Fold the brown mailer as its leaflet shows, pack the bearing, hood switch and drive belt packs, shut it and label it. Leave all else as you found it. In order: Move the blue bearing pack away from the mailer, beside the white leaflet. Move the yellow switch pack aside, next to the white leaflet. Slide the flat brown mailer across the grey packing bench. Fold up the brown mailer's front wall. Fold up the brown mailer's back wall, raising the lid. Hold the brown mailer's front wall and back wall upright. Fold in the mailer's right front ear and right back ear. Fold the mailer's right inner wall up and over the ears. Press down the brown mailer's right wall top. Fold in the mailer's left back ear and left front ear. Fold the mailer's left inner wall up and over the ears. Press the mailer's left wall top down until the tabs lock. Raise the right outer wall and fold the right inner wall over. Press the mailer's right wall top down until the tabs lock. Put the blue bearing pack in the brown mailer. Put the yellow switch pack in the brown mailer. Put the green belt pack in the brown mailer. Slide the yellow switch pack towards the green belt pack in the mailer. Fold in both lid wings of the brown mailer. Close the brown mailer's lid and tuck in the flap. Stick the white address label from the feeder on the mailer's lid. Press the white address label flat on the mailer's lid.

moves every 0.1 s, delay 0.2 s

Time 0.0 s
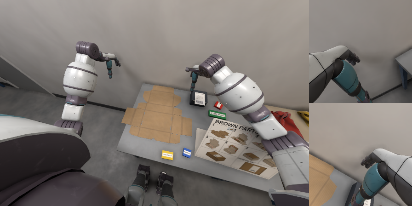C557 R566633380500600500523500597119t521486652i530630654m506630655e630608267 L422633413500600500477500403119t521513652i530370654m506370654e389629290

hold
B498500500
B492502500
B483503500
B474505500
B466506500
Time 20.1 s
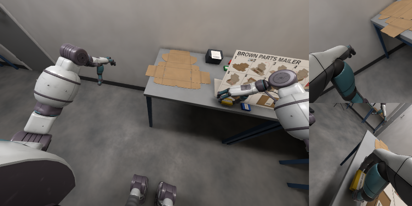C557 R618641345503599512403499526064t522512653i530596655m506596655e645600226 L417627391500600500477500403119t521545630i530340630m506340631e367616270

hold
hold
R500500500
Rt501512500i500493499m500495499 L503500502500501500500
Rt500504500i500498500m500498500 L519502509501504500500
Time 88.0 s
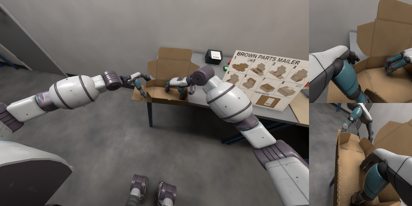C557 R533644362500600501421499561090t521503654i530613655m506612655e620613260 L486637372564576492487500401119t521518649i530366651m506365652e352587286

R501517499m499505501 L502500497503498502500t500490503i500510502m500511501
Rm499506501 L501501498503498502500t500490501i500508500m500510500
L501500498503498501500t500490500i500508500m500510500
R501517499499500500500t501502500m499506501 L501500498502499502500t500491500i500509500m500510500
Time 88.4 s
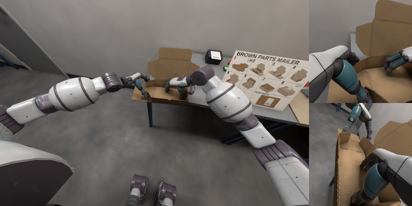C557 R533644363500600501421499562090t521502654i530613655m506612655e620613260 L486637371562578496490503401110t521509653i530379655m506377654e352588285

L502500498502499502500i500498500m500511500
Rm499507501 L502499498503498502500t500496499m500511500
Rt501502500 L501500497503498502500t500494499m500511500
L501500498502498502500t500491500m500505500
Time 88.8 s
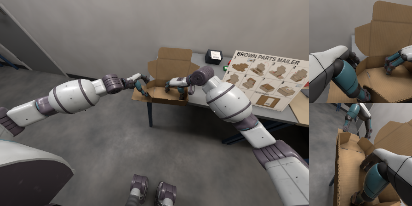C557 R533644363500600501421499562090t521502653i530613655m506612654e620613260 L486636370560580501492507401091t521498654i530383655m506391654e352590283

Rm499507501 L501500498502498501500t500490500m500501500
L501500498503498502500t500490500m500498500
L501500498503499502500t501494500i500506501m500503500
Rm499508501 L507500498503498503500t501488499i500513501m500507499
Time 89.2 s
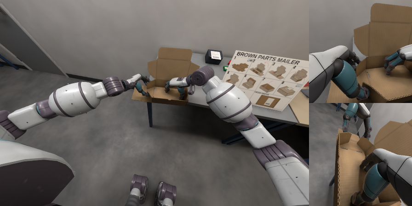C557 R533644362500600501421499561090t521502653i530613655m506613654e620613260 L486635368558581506495511401079t521488653i530380655m506397654e353592281

L516500497504496504500t501482498i500518501m500510498e515519504
R501516500 L524500497504496505500i500514501m500507499
L527499498503497505500t501483497i500516499m500511499
L527500499502498504500t501491498m500503500
